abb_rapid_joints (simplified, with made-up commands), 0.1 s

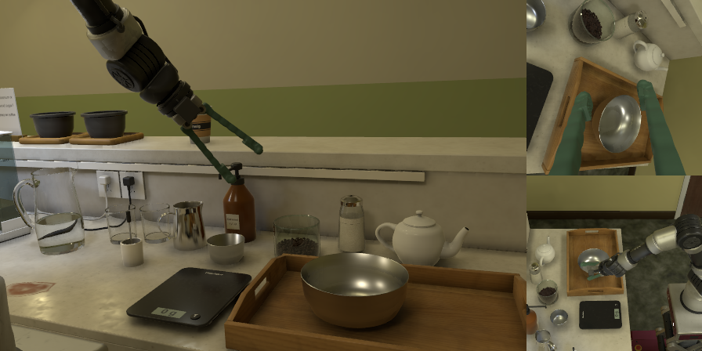R joints -23 19 -22 119 -67 26 23, 586 -91 268, 49 -48 -73, 43 -60 68, 59. Torso joints 249. Camera -224 -470 429, 90 37 -21, 37 -93 -5
MoveAbsJ [-23.1,19.0,-22.3,119.3,-66.7,25.9,23.2], v10, fine, tool0;
g_MoveTo 58.7;
Set_torso [248.9];

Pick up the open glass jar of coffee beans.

MoveAbsJ [-18.5,22.2,-21.9,116.4,-61.1,20.0,25.1], v200, fine, tool0;
g_MoveTo 52.7;
